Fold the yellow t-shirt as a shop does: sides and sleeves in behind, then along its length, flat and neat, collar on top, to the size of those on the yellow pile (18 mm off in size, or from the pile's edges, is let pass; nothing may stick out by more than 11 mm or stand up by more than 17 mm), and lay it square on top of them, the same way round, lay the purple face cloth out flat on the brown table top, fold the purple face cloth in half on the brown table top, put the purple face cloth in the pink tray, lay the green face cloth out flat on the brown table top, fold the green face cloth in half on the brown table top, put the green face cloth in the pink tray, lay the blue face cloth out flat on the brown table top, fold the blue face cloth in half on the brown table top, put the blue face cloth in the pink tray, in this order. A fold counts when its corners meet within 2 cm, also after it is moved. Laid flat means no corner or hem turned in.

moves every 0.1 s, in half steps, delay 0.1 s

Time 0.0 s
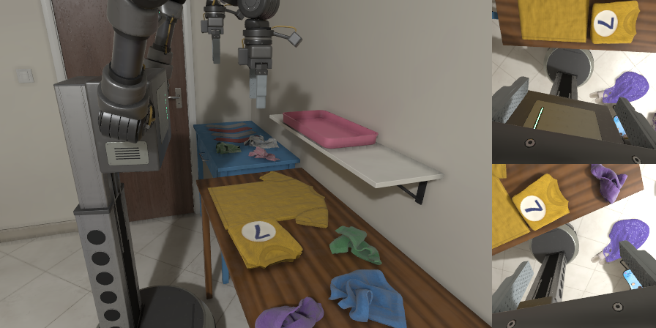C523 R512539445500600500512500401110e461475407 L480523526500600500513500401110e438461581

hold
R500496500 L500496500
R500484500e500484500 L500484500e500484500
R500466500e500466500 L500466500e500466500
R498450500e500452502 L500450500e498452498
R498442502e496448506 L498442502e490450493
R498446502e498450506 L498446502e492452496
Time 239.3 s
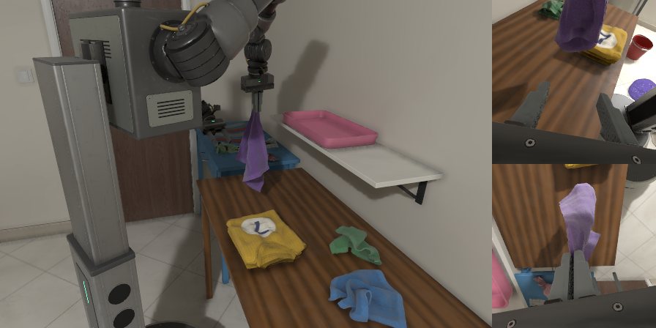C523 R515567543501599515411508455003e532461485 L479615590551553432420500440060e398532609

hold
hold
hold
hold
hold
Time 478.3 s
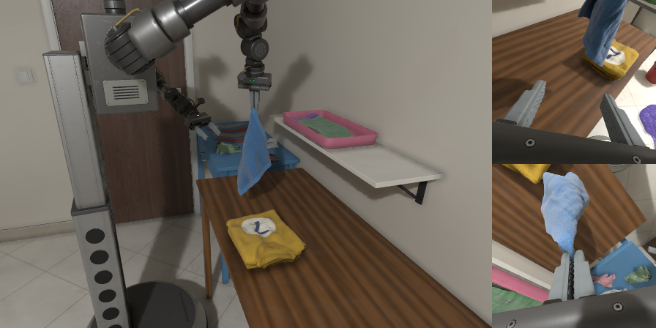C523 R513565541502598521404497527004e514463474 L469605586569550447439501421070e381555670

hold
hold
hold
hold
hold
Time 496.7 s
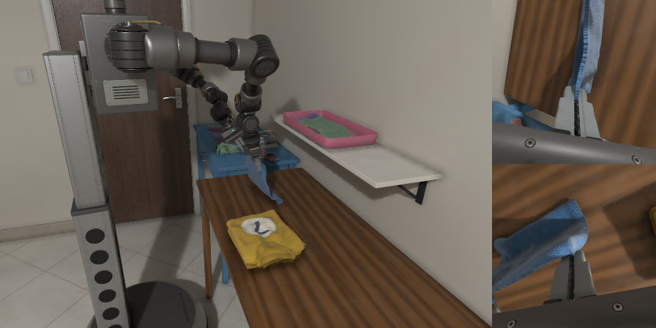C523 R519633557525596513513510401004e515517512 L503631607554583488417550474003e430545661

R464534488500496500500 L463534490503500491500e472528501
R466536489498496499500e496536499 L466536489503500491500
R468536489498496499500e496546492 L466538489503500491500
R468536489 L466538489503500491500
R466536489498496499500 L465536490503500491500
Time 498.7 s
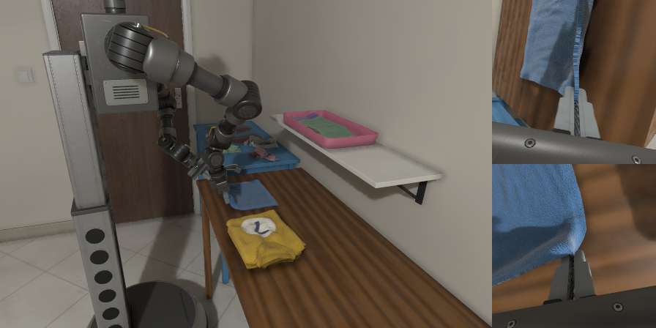C523 R485666547525596513525506403004e504551513 L468666597576565495436574480003e402580648

R480508491500496500500 L479518493501500496500
R482508492 L481514494501500496500e494514485
R487506494 L487510496501500496500
R491504497 L490506499501500496500
hold
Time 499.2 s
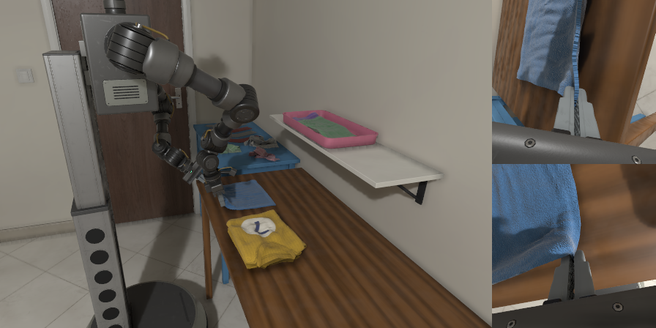C523 R481668545525596513527506404004e502554513 L464670595578562496438576481003e399584644

L498502499
hold
L500500500
hold
R500500500498500499540
R500498500498500499540
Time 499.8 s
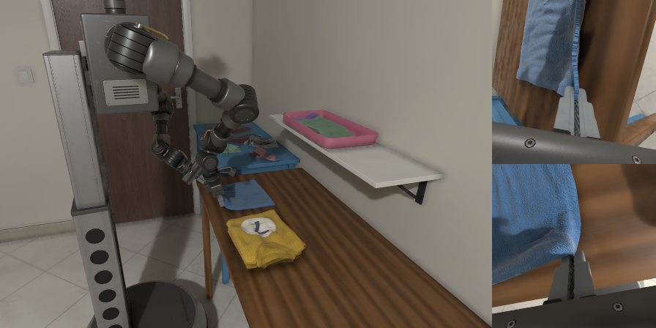C523 R481668545525596513527506404004e502555513 L463670595579562496439577481003e398585643

R500498500500500500540
R501500498500500500537
hold
hold
hold
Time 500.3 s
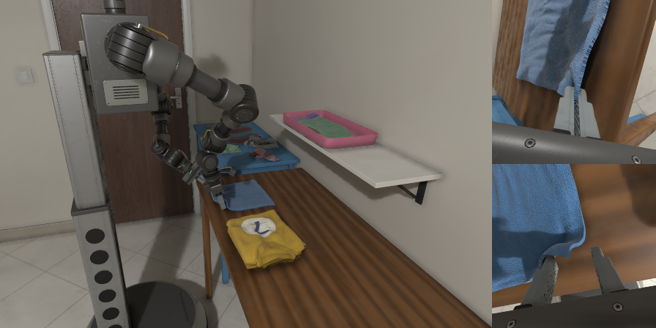C523 R481668545525596512527505404046e502555514 L463670595579562496439577481003e398585644

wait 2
R496500499
R494500498
R492500497
R492498497
R491498497
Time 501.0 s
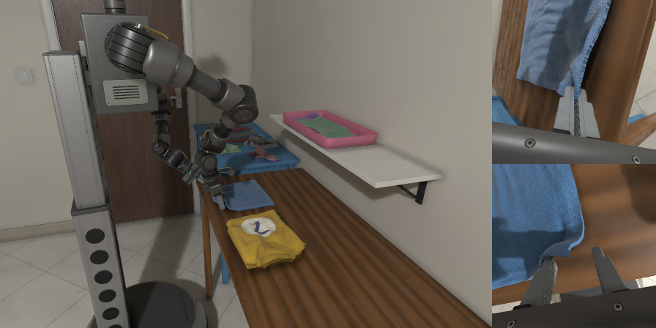C523 R480668545525596512527505404046e502555514 L463670595579562496439577481003e398585644

R487496496
R485492495
R484488492
R484482490e506502489
R486478491e511506480
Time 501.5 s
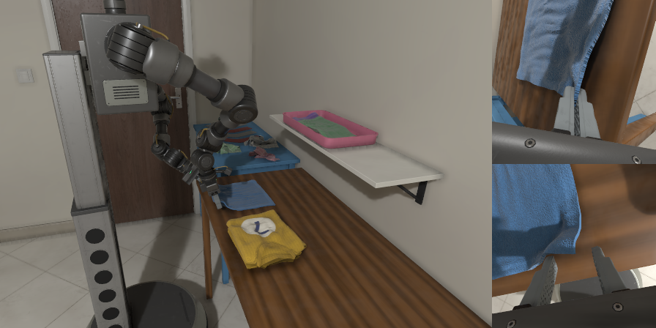C523 R476666543525596512527505404046e501555514 L463670595579562496439577481003e398585644

R490474492e511504480
R492472493
R495474496
R497482497
R498490499
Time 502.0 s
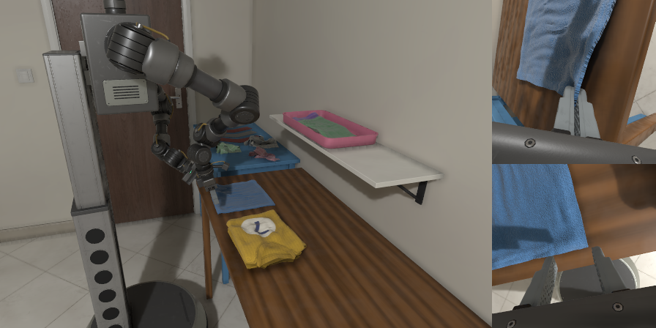C523 R474659542525596513527506404046e503555511 L463670595579562496439577481003e398585644

hold
R500500500
hold
R500500500502500501493 L500500500500500500517
R500498500502502501500
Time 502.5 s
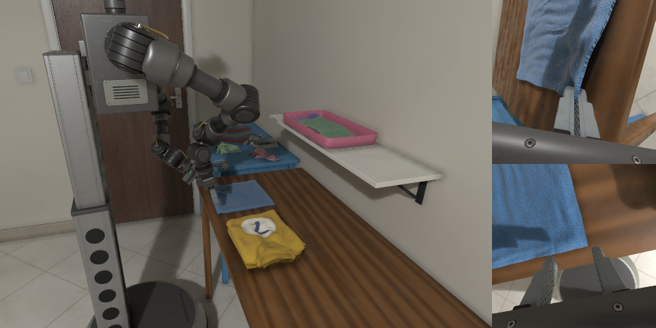C523 R474659542525596513527506404046e503554512 L463670595579562496439577481003e398585644

R500498500501508503500
R502496501503514503493
R503494499505520504500
R503492497507524504500
R505490497509530505500
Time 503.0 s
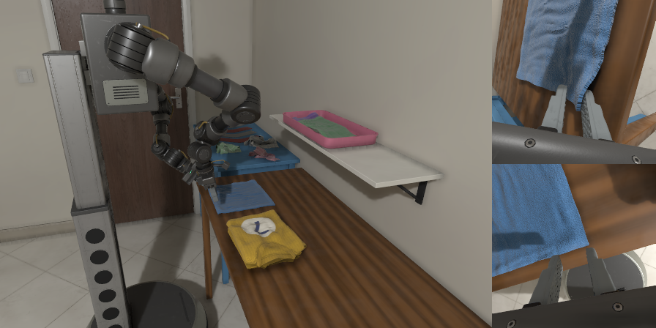C523 R474658542524596513516509402032e504554510 L463670595579562496439577481020e398585644

R505490497508534507500 L498500499
R507488498510538508500 L494500498
R506488500512542508500 L491500497
R506486500512546508500 L488498498
R507486498511548510500 L484498497
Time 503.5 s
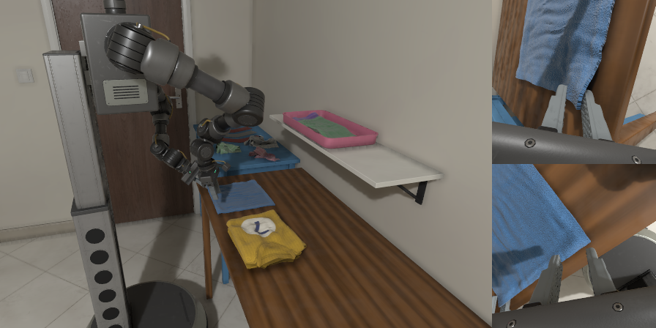C523 R476655541522596514484518403032e507555504 L462670595579562496439577481020e398585643

R511486499513550511500 L482498496
R511486497514554509500 L479498495
R511486497514554509500 L478496497
R511488499515554511500 L484492499499500504500
R513488500515556511500 L491486503498500506500
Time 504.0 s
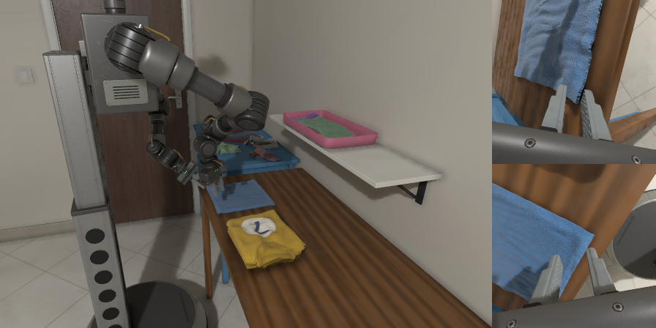C523 R478651541520597515442525423032e509557497 L457669594578562496438576481020e395586644

R513488500513556511500 L498480506497500508500
R513488500513556511500 L500478506497500509500
R513490500513556513500 L502474507497500509500
R513490498513554513500 L502472507497500509500
R515492499511554512500 L502472507497502509500e513470530
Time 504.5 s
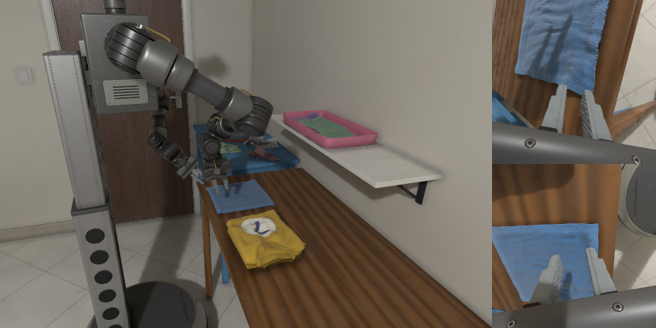C523 R481649541518597517410524463032e511559489 L457664596574567494433571479020e395581649

R517490499511556512500 L504470508497502509500
R516492501513556513500 L504472506497500509500
R516492501513554513500 L504476508496500511500
R515492501513556513500 L506478506496500511500
R517492499511556512500 L509478509496502511500
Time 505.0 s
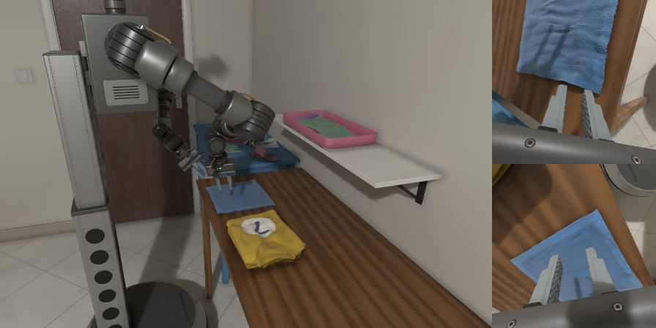C523 R486647541516597519402514510032e511561482 L457657597567574492427565478020e398573656

R517494499511556512500 L512480508496502511500
R519494500513556513500 L513480511496500511500
R516494501512556515500 L515480511499500510500
R516494501512554515500 L517480512499500510500
R516494501512554515500 L520482509497502509500
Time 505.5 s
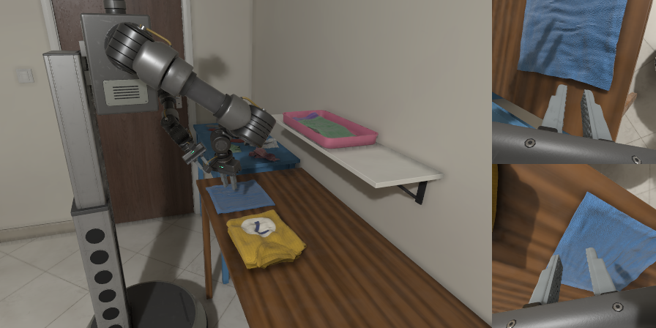C523 R490645541514597521418500557032e511563475 L461652600560579490421557477020e401565662

R517494499511554516500 L521484511496500511500
R519494500511554516500 L523484512496500511500e534462513
R518494502511554516500 L523486512496500511500e534464511
R518496502511554516500 L523486512497502509500e533466509
R518496502511554516500 L521488513497502509500
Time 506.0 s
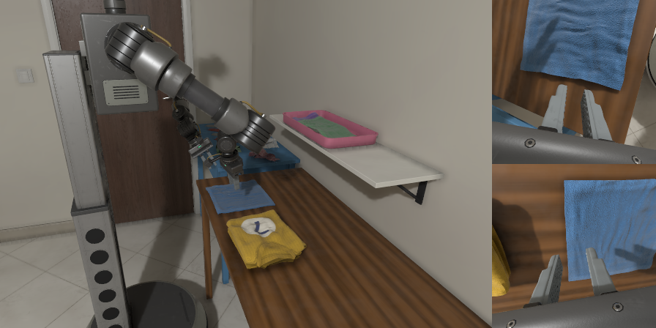C523 R494643542511596524453484587032e510565469 L466648603553584487416549475020e408557666

R517496499509554516500 L523488514498500512500
R517496499511556516500 L523490514498500512500
R516498501511554516500 L525490513496500511500
R516500501511554516500 L523492512496502511500
R516500501509554516500 L525492513497500509500
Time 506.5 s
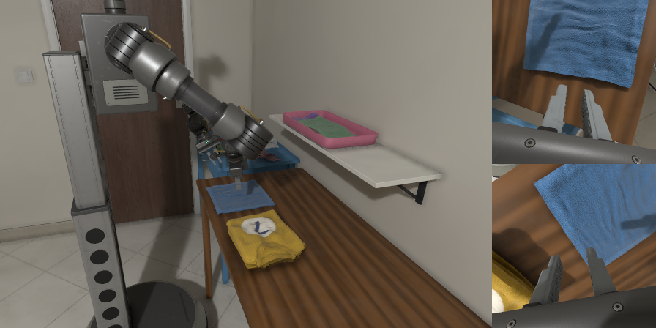C523 R499643542510595529506471595032e508568462 L473646607544588484412540475020e417549667

R516498501511554518500 L525492513497500509500
R515500501510554520500 L525492513497500509500
R515500501510554520500e493506483 L525492513497502509500
R515500501511552518500 L525494513499502510500
R516500501511550518500 L525494513499500510500
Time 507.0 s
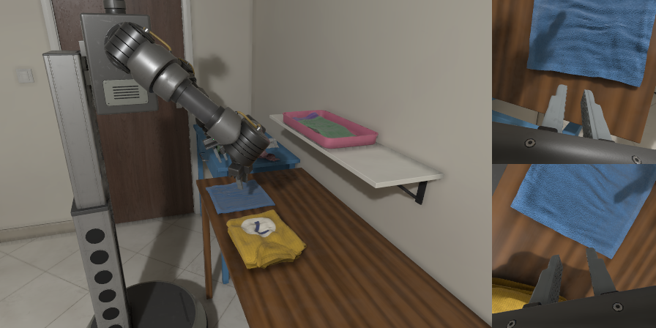C523 R503643542509594532549468581032e506570459 L478644610538591482409533474020e422545666

R515500501509548518500 L525494513497500509500
R513500500509546518500 L523496512497500508500
R511498499508544515500 L521496511497500508500
R509500499508540515500 L520496509497500508500
R508500501506536513500 L518496508498500506500
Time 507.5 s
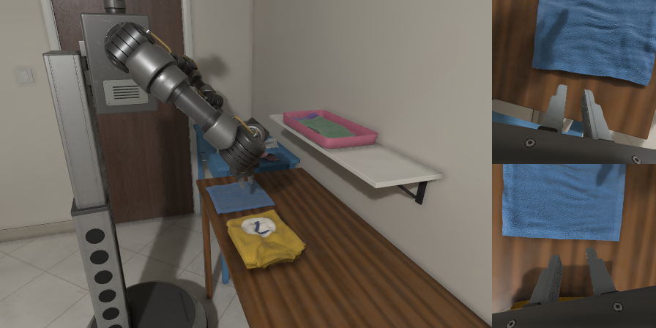C523 R506643542509593536581473552032e503573455 L484643613531593480407525474020e427542664

R508500501507532511500 L516500508498500506500
R508500501506526508500 L515500507
R506500500504522508500 L513498506499502504500
R504500499502516507500 L509498505
R502500501503510505500
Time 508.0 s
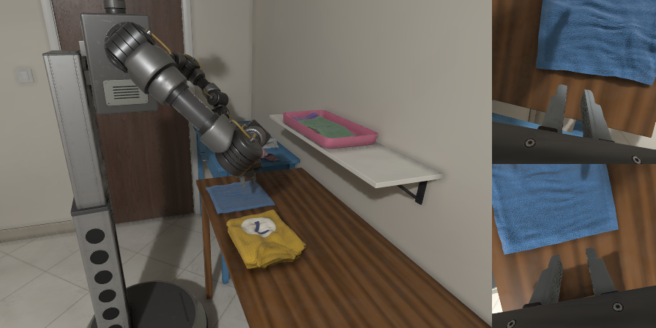C523 R508643542509592538593478529032e501575453 L488642614527594478406521474020e431541663

L502500501
hold
R498500499500502500500 L500500500
hold
R500500500500500500500
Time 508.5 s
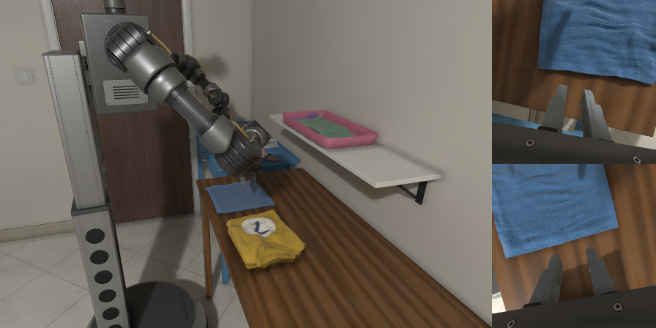C523 R508643542509592538595480526032e500575453 L488642615527594478406521474020e431540663

R500504500 L500504500
R500516500e504514499 L500518500e507510498
R498534499e504532499 L500534500e507530498
R500550500e500548500 L500550500e503546499
R502556501e496552499 L500556500e501554496
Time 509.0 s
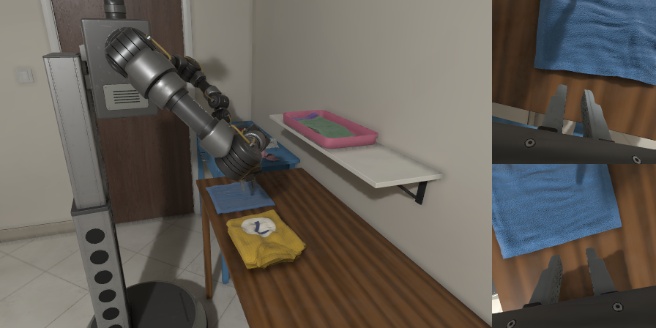C523 R508647542509592538594480526032e501578453 L488647615527594478406521474020e432543662

R500554500e496550499 L500554500e501552496
R500546500e500546500 L500546500e501548498
R500538500e502542501 L500538500e500542500
R500526500e506536500 L498526499e501532504
Re504518499 Le501516503
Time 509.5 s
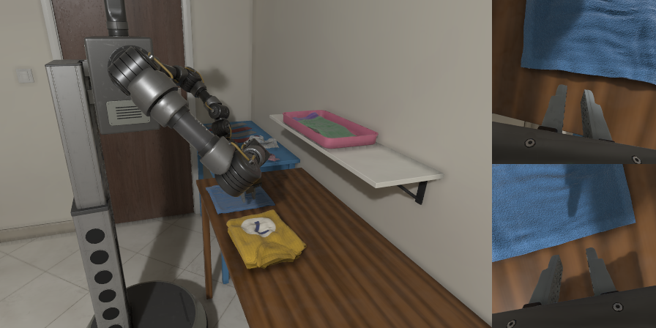C523 R508660542509592538594480526032e500590453 L488659615527594478406521474020e432555662

hold
hold
L498502499
hold
hold
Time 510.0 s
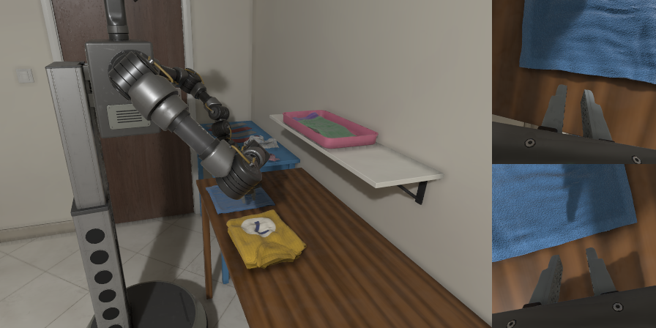C523 R508660542509592538594480526032e501592453 L488660615527594478406521474020e432557662

Re516482501
Re533462503
Re542450506
Re543448510
Re542446514
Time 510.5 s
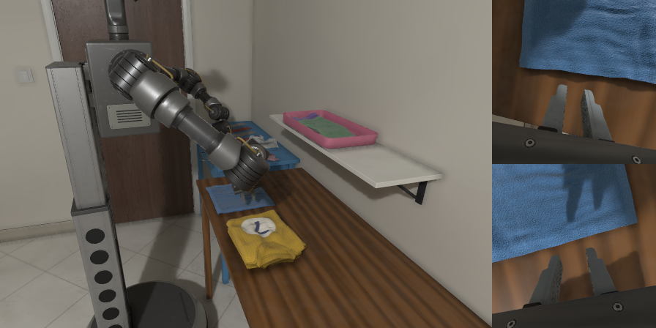C523 R508660542509592538594479526032e506586454 L488660615527594478406521474020e432557662

Re540444518
Re537446521
Re533446526
Re532444530
Re529444533
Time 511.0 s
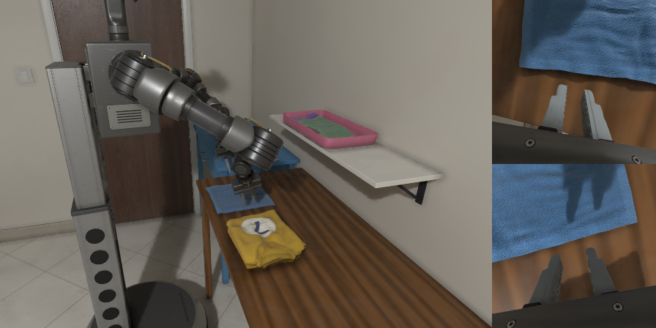C523 R508660542509592538594479526032e515573458 L489660615527594478406521474020e432557662

Re526446536
Re518460527
hold
hold
hold
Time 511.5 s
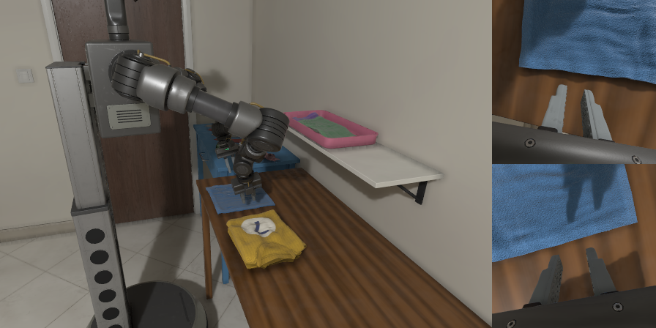C523 R508660542509592538594480526032e521563465 L488660615527594478406521474020e432557662

hold
hold
R508502507499500502500 L508502501501498504511
R517504512496500505500 L517504499500498506500
R531508521494498506500 L532508498501498509500
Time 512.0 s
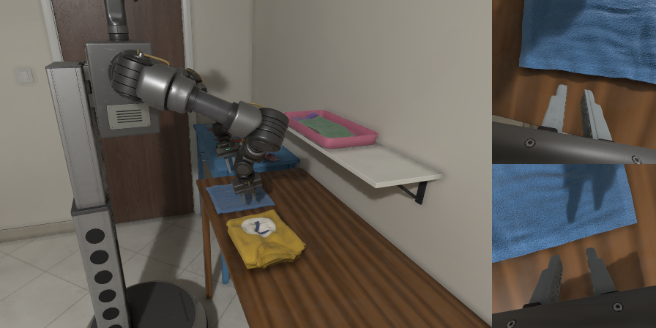C523 R509660543508592538595481526032e521563465 L489660615525594479405519474020e433557662

R539512528492496510500 L539512498500498513500
R544512532492496510500 L546514501499496515500
R544512532492498512500 L546512501501496515500
R544512532492498512500 L547512499501496515500
R544512532492498512500 L547512497501496515500
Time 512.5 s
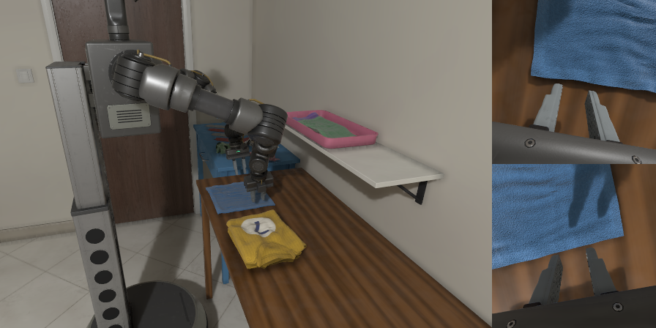C523 R519663550499595532595491529032e521562475 L499663615515597479405509471031e443558653

R544512532492496510500 L547514499499496515500
R546512532492496510500 L547512499502496513500
R544512532490498511500 L544512500502496513500
R541512529491498509500 L540512499502496513500
R534510524493498508500 L534510501501498511500
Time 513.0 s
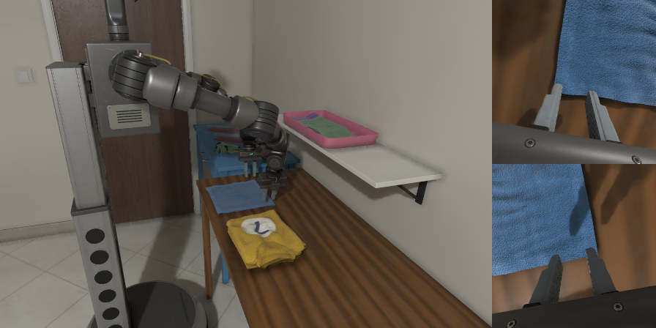C523 R530666558489596525595503532032e517563493 L511667614504598480405497468031e457561636

R526506517496498505500 L525506500500498506500
R516500510 L515502501
hold
L502500501502500501500
L500500500
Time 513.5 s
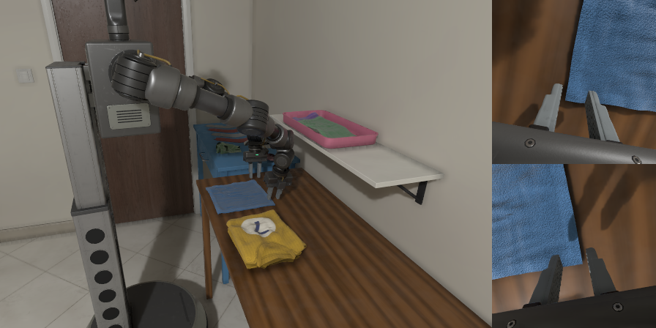C523 R535667561485596522594507533032e510565506 L515668614500598480406493467031e463564621

R500500500
R500504500 L500502500
R500510500 L500508500
R498516499 L498516499
R498520499500502500500 L498520499
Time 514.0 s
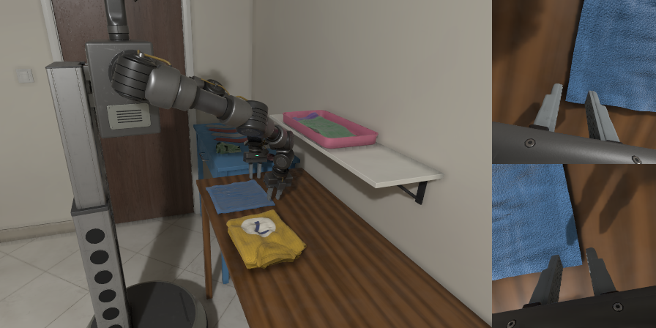C523 R535669561485596522594507533032e510565507 L515669614499598480406493467031e464565620

R499522497 L498520499
R499520497 L497518501
R500512500 L498514499
hold
R500502500
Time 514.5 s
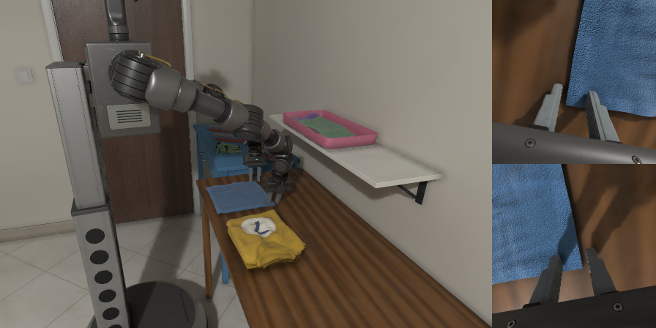C523 R534673561485596523594507532032e506569510 L515673614499598480406493467031e464569615

hold
hold
R500500500
R499504502 L500504500
R497508501 L501508498
R497510501 L499510497
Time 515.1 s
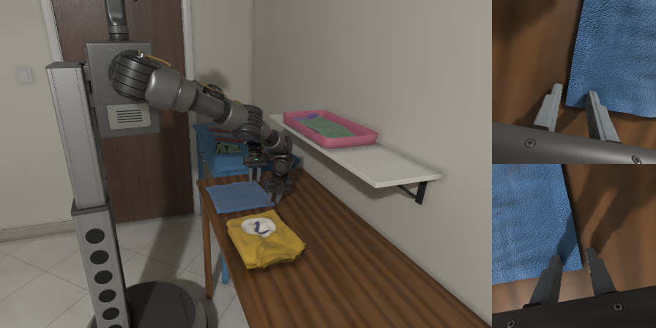C523 R534673561485596523594507532032e506570510 L515673614499598480406493467031e463570614

R497508501 L501508498
R497506501
hold
hold
R500506500499500502500
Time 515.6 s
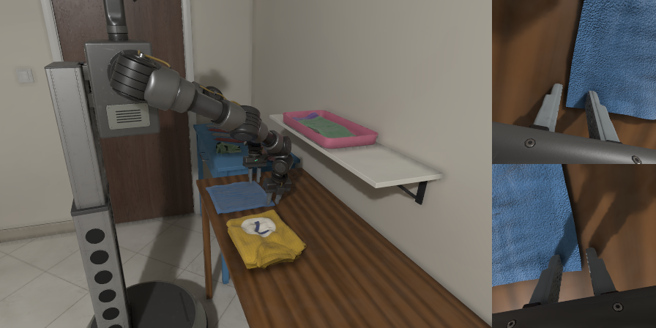C523 R534674561486596523594506532031e504571511 L515674614499598480406493467031e463571611

hold
hold
hold
R500504500500500500497 L498506499498500499497
R498504499 L496504499
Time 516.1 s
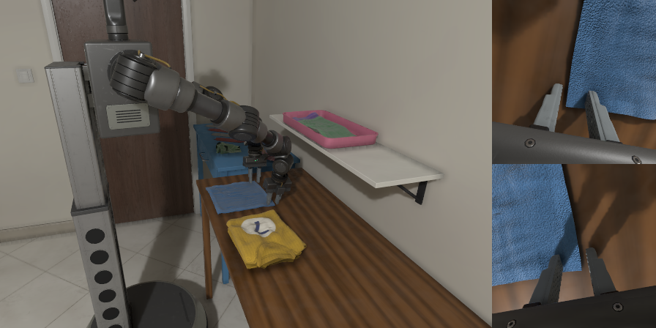C523 R534674561485596522594507532031e504571512 L515674614500598480406493467031e463571611

R494504498 L494504498
R494504498500500500497 L494504498500500500497
R492504497 L493504496
R492504497500500500497 L492504497500500500497
R492504497 L492504497
